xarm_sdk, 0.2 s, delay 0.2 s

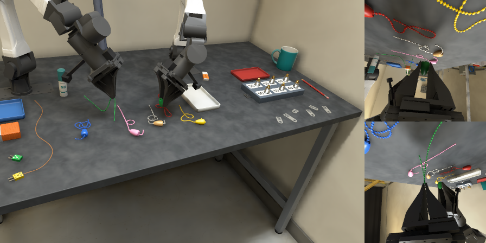R 315 -66 92, 36 57 -74, -85 53 0, 3. L 351 95 60, 7 -68 -73, 99 10 0, 19. Camera 1101 -306 582, -69 44 -57, 46 88 12
right.set_servo_cartesian([314.5, -65.7, 92.5, 179.8, 42.3, -122.2])
right.set_gripper_position(33)
left.set_servo_cartesian([351.2, 95.4, 60.1, -179.7, 43.0, 96.1])
left.set_gripper_position(213)

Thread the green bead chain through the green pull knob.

right.set_servo_cartesian([313.4, -64.9, 101.1, 179.3, 42.9, -122.0])
left.set_servo_cartesian([320.5, 10.3, 58.7, -179.9, 59.2, 95.1])
left.set_gripper_position(201)
